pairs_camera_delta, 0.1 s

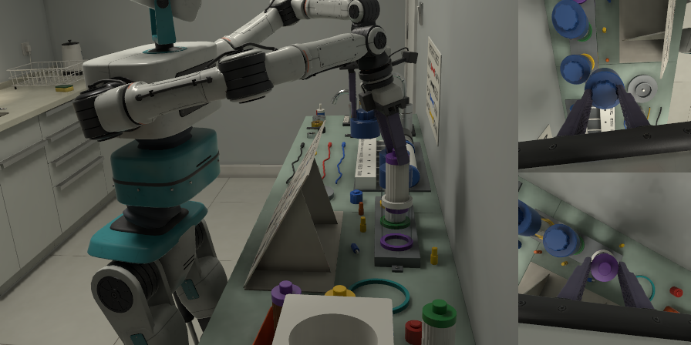R 304 -39 1245, 32 88 35, 15 32 -94, 50. L 278 -159 1488, 7 94 33, -99 4 11, 47. Base. Camera 1444, -7 -94 -33

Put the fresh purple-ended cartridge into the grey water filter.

R: position x=+2 y=+32 z=+11 rotation rx=+0.1 ry=+0.0 rz=+0.0 grip=-13 | L: position x=+0 y=+0 z=+0 grip=-13 | base forward=+0 left=+0 turn_left=+0.0
